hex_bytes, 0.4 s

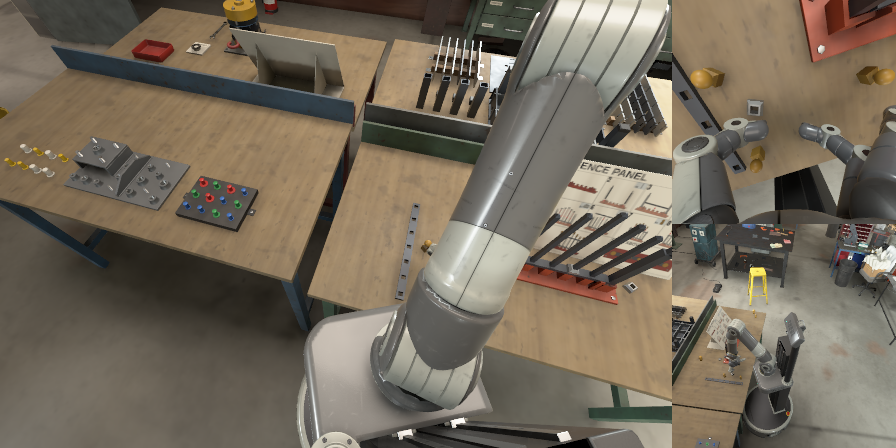R 342 826 352, 10 99 -1, 79 -9 -60, 37, tips 0 -31 158, 30 125 157, 0 29 160, -30 125 157. Base. Head -10 58. Camera 891, 0 85 53, 100 0 0

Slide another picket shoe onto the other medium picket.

7A260D8F483B7548FDC28800800800800800800800800800800800800800800800800800
